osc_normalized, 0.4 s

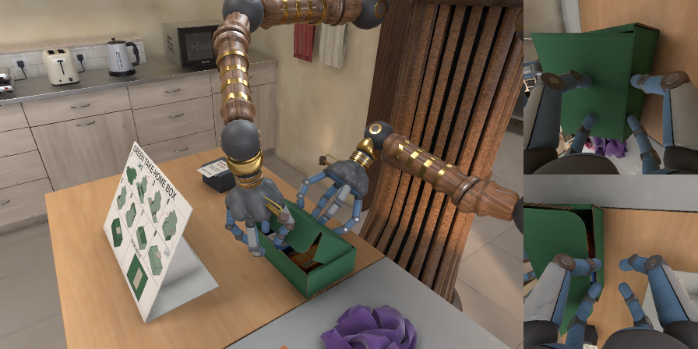R 707 -31 931, -17 1 -98, 65 -75 -12, 53, tips 0 -37 179, 35 0 178, 0 36 179, -37 -3 179. L 512 -18 910, 74 -6 -67, -53 -67 -52, 100, tips 0 62 178, 59 0 178, 0 -58 179, -62 1 178. Base. Camera 1117 470 1487, -55 -67 -50, -77 64 -1

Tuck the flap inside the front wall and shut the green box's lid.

[-0.129, 0.007, -0.088, -0.003, 0.002, -0.013, 0.47, 0.000, 0.000, 0.000, 0.000, 0.000, 0.000, 0.000, 0.000, 0.000, 0.010, 0.016, 0.000, -0.003, 0.005, -0.002, 0.007, 0.010, 0.000, -0.07, 0.000, 0.008, 0.006, 0.007, -0.004, -0.005, 0.001, -0.007, -0.003, 0.000, 0.000, 0.000, 0.000, 0.000, 0.000]
